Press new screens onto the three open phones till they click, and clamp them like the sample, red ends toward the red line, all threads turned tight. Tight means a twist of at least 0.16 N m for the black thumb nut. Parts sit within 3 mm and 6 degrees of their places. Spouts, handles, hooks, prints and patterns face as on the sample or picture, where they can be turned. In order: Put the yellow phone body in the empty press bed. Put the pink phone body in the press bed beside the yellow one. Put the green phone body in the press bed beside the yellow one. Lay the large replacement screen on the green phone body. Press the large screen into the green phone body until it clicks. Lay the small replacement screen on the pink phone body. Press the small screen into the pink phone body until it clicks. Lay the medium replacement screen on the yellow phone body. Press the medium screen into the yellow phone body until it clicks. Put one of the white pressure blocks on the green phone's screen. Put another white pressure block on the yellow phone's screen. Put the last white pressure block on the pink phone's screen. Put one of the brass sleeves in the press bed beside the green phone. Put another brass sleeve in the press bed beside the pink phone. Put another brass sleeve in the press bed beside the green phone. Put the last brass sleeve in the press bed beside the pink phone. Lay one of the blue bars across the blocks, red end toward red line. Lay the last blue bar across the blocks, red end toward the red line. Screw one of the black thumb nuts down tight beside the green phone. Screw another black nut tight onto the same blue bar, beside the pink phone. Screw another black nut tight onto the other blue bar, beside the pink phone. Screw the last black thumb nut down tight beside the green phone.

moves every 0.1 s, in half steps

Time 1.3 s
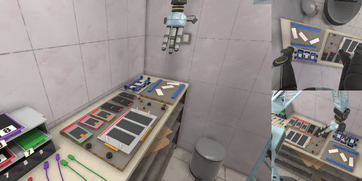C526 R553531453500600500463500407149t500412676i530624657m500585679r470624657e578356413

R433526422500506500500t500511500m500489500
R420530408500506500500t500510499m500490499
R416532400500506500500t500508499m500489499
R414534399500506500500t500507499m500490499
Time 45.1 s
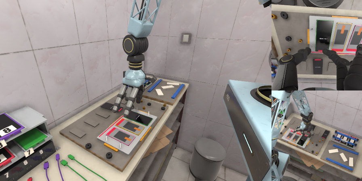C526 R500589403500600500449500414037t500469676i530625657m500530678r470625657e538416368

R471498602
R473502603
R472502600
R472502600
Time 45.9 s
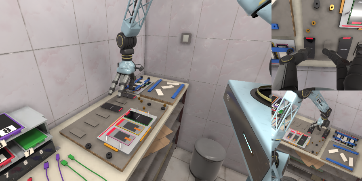C526 R489590442500600499448499414036t500469676i530625657m500529678r470625657e535430388

R483530563
R490534535
R496524512
hold
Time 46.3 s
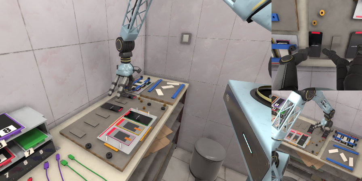C526 R486596452500600500448500414036t500469676i530625657m500529678r470625657e532437394

hold
hold
hold
R504514501
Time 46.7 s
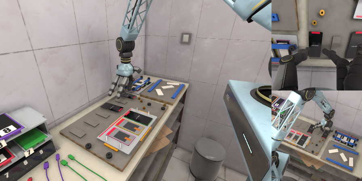C526 R487596451500600500448500414036t500469676i530625657m500529678r470625657e532437394

R507526500500502500500
R507532500
R504526501
R502516501
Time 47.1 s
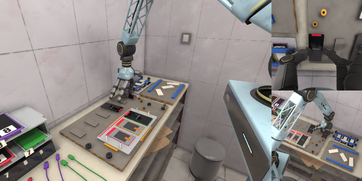C526 R488602452500600500448500415036t500469676i530625657m500529678r470625657e531440396

hold
R498500499
Rt500501500
Rt500505500
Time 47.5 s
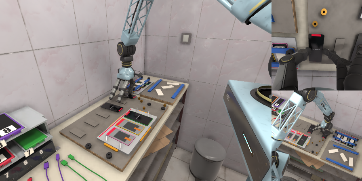C526 R488602452500600500448500415036t500469676i530625657m500529678r470625657e530440397

Rt500508500
Rt500501500m500497499
Rt500502499i500497502m500493498r500498501
Rt500501499i500493506m500491498r500495504
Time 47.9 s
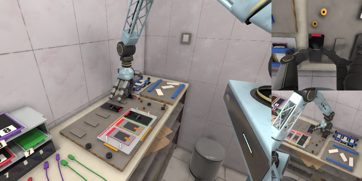C526 R488602452500600500448500415031t500473676i530623658m500527678r470623658e530440396

Rt500503499i500493506m500491498r500494505
Ri500493505r500492506
Rt500505499i500492506m500493498r500492506
Ri500492506m500494498r500492506
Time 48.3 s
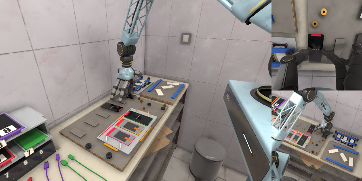C526 R488601452500600500448500415026t500473675i530614665m500523677r470615665e530440397

Rt500505499i500492505m500492498r500492505
R500498500t500506498i500492505m500491497r500492505
R501480498i500492505r500492505
R499460497500502500500i500492505r500492505
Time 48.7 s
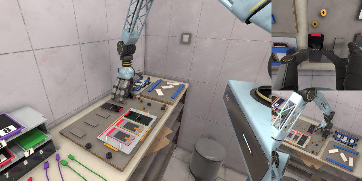C526 R488599452500600500448500415026t500474675i530605671m500523677r470606671e531439396

R500450490500510500500i500492504r500492505
R501456481500524500500i500493503r500492504
R501466467500542500500
R501472450498558499500i500496502
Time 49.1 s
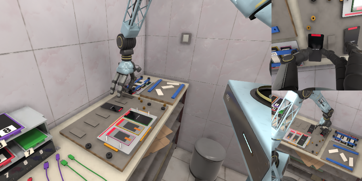C526 R488591448499600500434500425026t500474675i530597675m500522677r470597675e532433389

R499482428498574499500r500497501e470472428
R500490412501588498500
R502496402501596498500
R502498399501600498500
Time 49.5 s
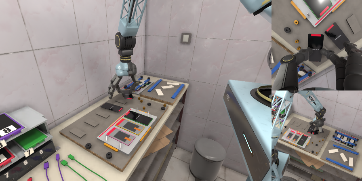C526 R488589431499600501403500475025t500474675i530595676m500522677r470595676e526427373

R501500403498600499500
R500502402498598499500
R501500403498596499500e472490407
R501500403499596497500
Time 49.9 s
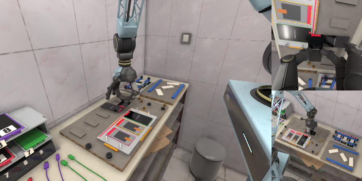C526 R488589409500600500414500551025t500474675i530594676m500522677r470594676e520424355

R500500405499594497500
R501500408501592498500
R502500409500592500500
R502500409500592500500
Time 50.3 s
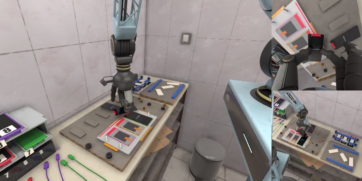C526 R488589389500600500465500594025t500474675i530594676m500522677r470594676e517423336

R501500411498592499500e491504401
R501500411498590499500e493506398
R501500415501584498500
R501502428501572498500
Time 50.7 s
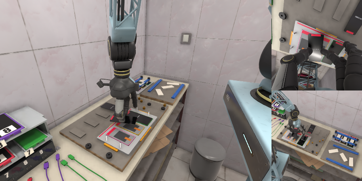C526 R489589372500600500526500597025t500474675i530594676m500522677r470594676e516423315

R501504440500558500500
R500508451500542500500
R501514460500526500500
R500526466
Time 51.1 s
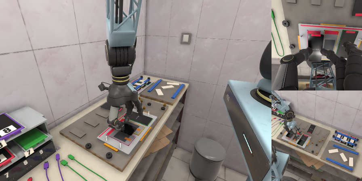C526 R489591363500600500550499586025t500474675i530594676m500522677r470594676e516425305

R501530474
R501520488
hold
hold
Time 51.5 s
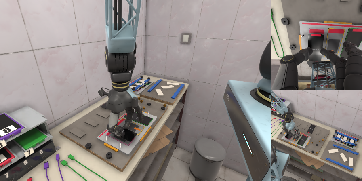C526 R489595359500600500551500586025t500474675i530594676m500522677r470594676e514427305

hold
R492508504500502500500
R486516510
R486520510
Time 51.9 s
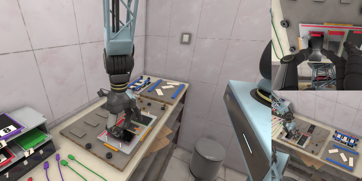C526 R487597360501600500552500586025t500474675i530594676m500522677r470594676e512428305

R493516507
R497512505499500502500
R499510502
Rt500503499i500508496m500495498r500508496
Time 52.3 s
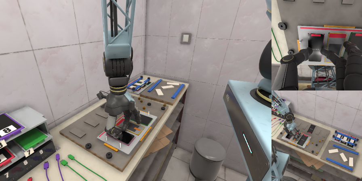C526 R486599361500600500552500586025t500474675i530594676m500522677r470595676e510430308

Rt500499500i500517491m500501500r500517491
Rt500496501i500528482m500505501r500527483
Rt500495501m500506501
Rt500495501i500515489r500515489
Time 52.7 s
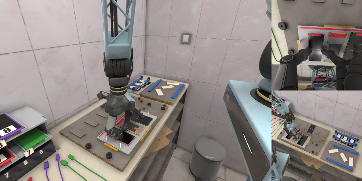C526 R486599361500600500552500586032t500471676i530621661m500527678r470620661e509430308

Rt500498500r500507494
Rt500499500
hold
Ri500502498r500503497
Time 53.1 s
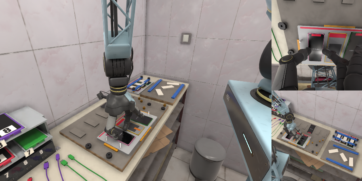C526 R486599361500600500552500586035t500470676i530623659m500528678r470622660e510430308

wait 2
R500494500
R500488500t500501500i500502498m500499500r500503497e505498486
Rt500505500m500496500e503498485
hold
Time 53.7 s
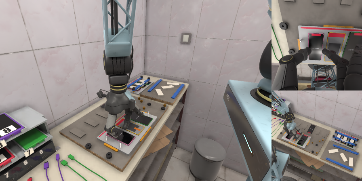C526 R486598361500600500552500586034t500470676i530622659m500527678r470622660e510430306

Rt500505500m500496500r500503497
Rt500505500m500496500
Rt500505500m500496500
Rm500496500
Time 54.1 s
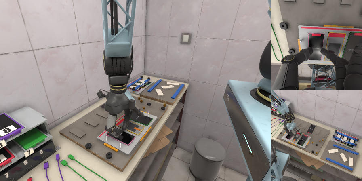C526 R486598361500600500552500586023t500476676i530622659m500522678r470621660e510430306

Ri500502498m500497499r500503497
Rt500505499i500499500m500492498r500501499
Rt500499500i500503497m500501500r500504496
Rt500502499i500503497m500497499r500504497
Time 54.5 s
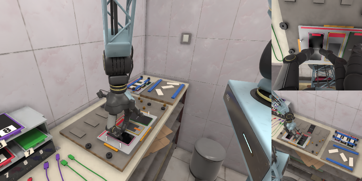C526 R486598361500600500552500586015t500480675i530620661m500518677r470620661e510430306

R500504500t500499500i500503497m500502501r500503497
R500508500i500503497m500501501r500505496
R500510500t500499501
R500510500i500503497
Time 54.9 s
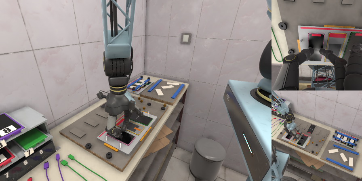C526 R486599361500600500552500586016t500479675i530618663m500519678r470624658e509431306

R500510500i500503497
R500514500i500503497
R500514500t500499501
Rm500500501
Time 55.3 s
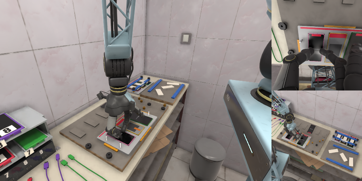C526 R486600361500600499552501586016t500480675i530616665m500519677r470625657e509431307

Rt500498501i500506495
hold
R502508501t500495501m500503501
R501488503t500491501i500505496m500508501
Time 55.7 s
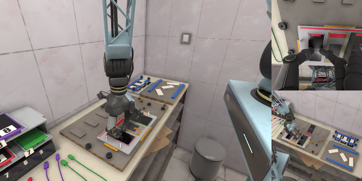C526 R486600361499600499552501586016t500479675i530618663m500519678r470625657e509431307

R499464509t500486501i500505496m500513501
R490448535501498498500i500505496
R483448566501496498500t500494500i500504496m500506500
R475468592500494500500i500503497m500501500
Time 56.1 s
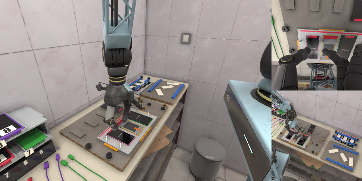C526 R485591368500600500550500586040t500467676i530622659m500531679r470625657e512428307

R473486603500494500500t500501500
R473498605500494500500e463530557
R473500605500494500500e463534557
R473500605502494501500
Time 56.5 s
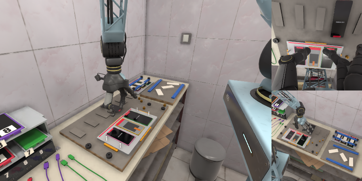C526 R479589389501600499546500589039t500468676i530624657m500530679r470625657e506433319

R472502607502494501500
R472508603502494501500
R475516595500496500500
R483528566
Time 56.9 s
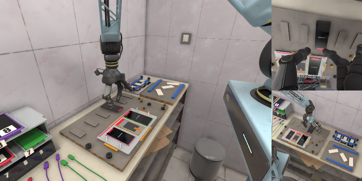C526 R474590408501600500543500590039t500468676i530624657m500530678r470625657e500440333

R491536538502498501500
R496526512
hold
R500500500
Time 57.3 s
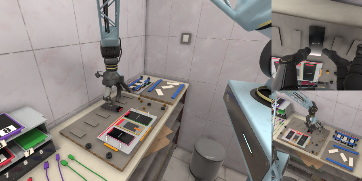C526 R472596415500600500542500591039t500468676i530624657m500530678r470625657e497445338

hold
R501502498
R502512497500504500500
R502524497500508500500e487516501
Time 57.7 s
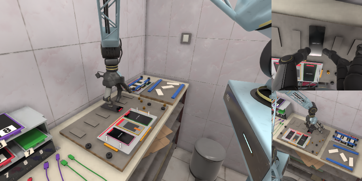C526 R472597415500600500543500590039t500468676i530624657m500530678r470625657e497445338

R501528498e485520504
R501526498500504500500e490516508
Re495508507
R502506501
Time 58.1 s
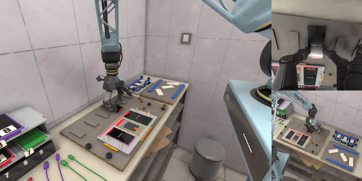C526 R473601415500600500546500589039t500468676i530624657m500530678r470625657e494448339

hold
Rt500503500m500497500
R500500500t500506500m500499500
hold
Rt500506499
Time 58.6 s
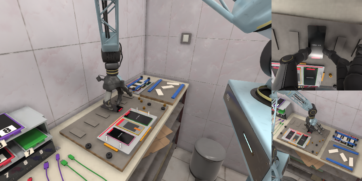C526 R473601415500600500546500589036t500471676i530624657m500530679r470625657e494448339

Rt500506499
Rt500503499m500495499
Rt500507498i500495504m500487496r500496503
Rt500512496i500493506m500479493r500493506
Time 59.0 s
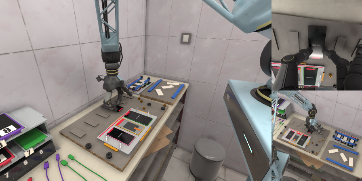C526 R473601415500600500546500589030t500474676i530624658m500527678r470624658e494448339

Rt500513496i500493506m500479493r500493506
Rt500513495i500492506r500492506
Ri500492506r500492506
Ri500492506r500492506
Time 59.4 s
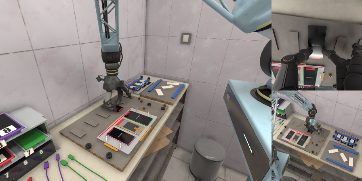C526 R473601415500600500546500589029t500474676i530616664m500527678r470616664e494448339

Ri500492505r500492505
R500498500i500492505r500492505
R500480500i500492505r500492505
R501462498500498500500i500492505r500492505
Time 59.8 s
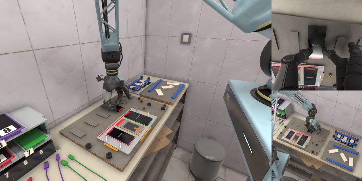C526 R473601415500600500546500589029t500475675i530606671m500527678r470606670e495447338

R503456495499490502500t500512496i500493504r500493504
R504466491499478502500e520474489
R505474489500460500500e521474495
R507480483501444498500
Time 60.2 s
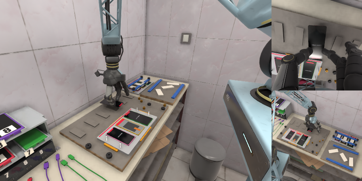C526 R473593413499600500532500595028t500475675i530599675m500527678r470599675e499441336

R509482477498428499500i500498501r500498501
R511484474498414499500
R513486468498404499500
R515490464500402500500
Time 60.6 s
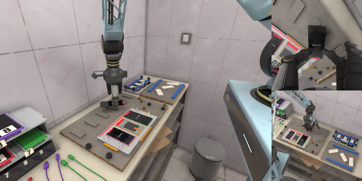C526 R476590408500600500474500596028t500475675i530597676m500527678r470598676e507432340

R516496463499400502500e541462521
R516498463497400501500e539468525
R516500463498400499500e538470526
R516498463498400499500e538472526
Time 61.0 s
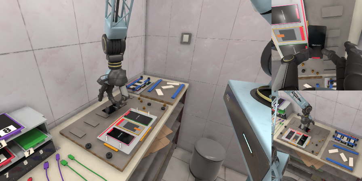C526 R479589400500600500417500555028t500475675i530597676m500527678r470597676e515425345

R516500463500400500500e536474525
R515500461499400502500e536476525
R516500463497400501500
R516498463498400499500
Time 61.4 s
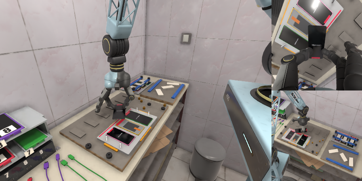C526 R482589392500600500401500486028t500475675i530597676m500527678r470597676e523420350

R515500464500404500500
R514502466500410500500
R512504472498422499500
R510502475497438501500
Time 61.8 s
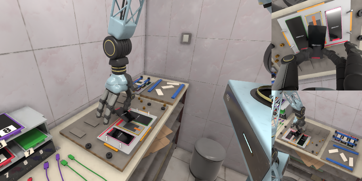C526 R485589385500600500429501429028t500475675i530597676m500527678r470597676e528418354

R509504477497456501500
R510508478500472500500
R510522475500486500500
R510532475
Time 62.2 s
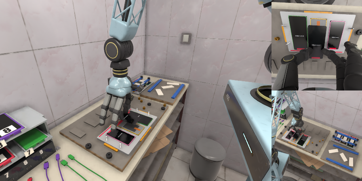C526 R487591380500600500448500415028t500475675i530597676m500527678r470597676e529418356

R507524486
hold
R501500498
R500500500500500500500
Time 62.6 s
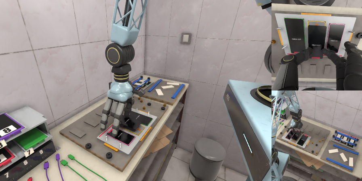C526 R488595378500600500448500415028t500475675i530597676m500527678r470597676e527419356

R503502499
R509508497
R516516494500498500500
R513518495
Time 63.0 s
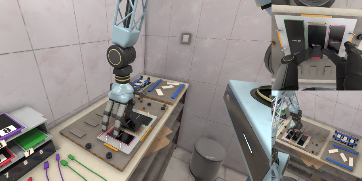C526 R489596378500600500448500414028t500475675i530597676m500527678r470597676e526420357

R509518497
R506512499
R502510501
Rt500507497i500507496m500485495r500507496
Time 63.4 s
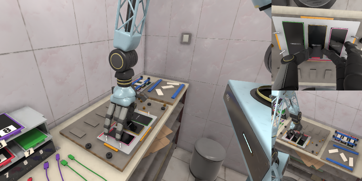C526 R490599377500600500449500414028t500475675i530597676m500527678r470597676e525421358

R500502500t500499499i500519488m500496498r500519488
Rt500493501i500520487m500503500r500520487
Rt500493501i500516489m500504500r500516489
Rt500492501i500513490m500505501r500513490
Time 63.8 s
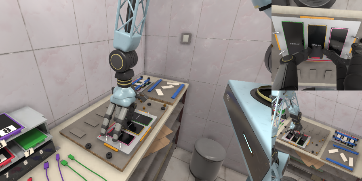C526 R490600377500600500449500414034t500471676i530616664m500528678r470616664e524422358

Rt500496500i500509493
Rt500498500m500501500
Rr500502498
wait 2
R500500500500502500500
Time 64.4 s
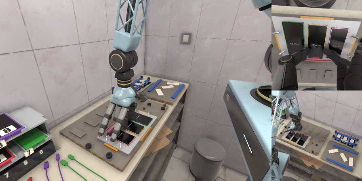C526 R490600377500600500449500414040t500467676i530625657m500530678r470624657e524422358

R502500501500504500500
R502502501
hold
R500502500
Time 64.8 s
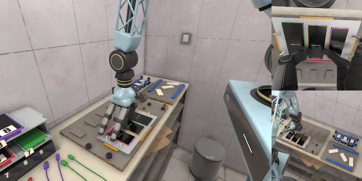C526 R491600377500600500447500415040t500467676i530625657m500530678r470625657e524422358

Rt500501500m500499500
Rt500505500m500495500
Rt500508500m500492500
Rt500501500m500499500
R500502500t500504498i500498501m500492497r500497503
Rt500507497i500494505m500484494r500493506
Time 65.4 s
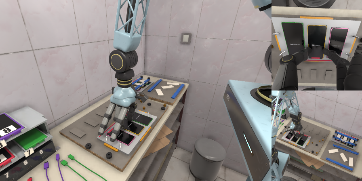C526 R490600377500600500447500415035t500471676i530624658m500529678r470625657e524422358

Rt500511496i500493506m500479493
Ri500492506m500480493r500492506
Ri500492506r500492506
Ri500492506r500492506
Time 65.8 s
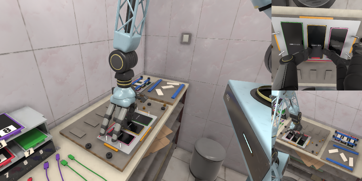C526 R490600377500600500448500415032t500473674i530615665m500528678r470616664e524422358

Ri500492505r500492505
R501498503i500492505r500492505
R501488503i500492505r500492505
R498476503500498500500i500492505r500492505
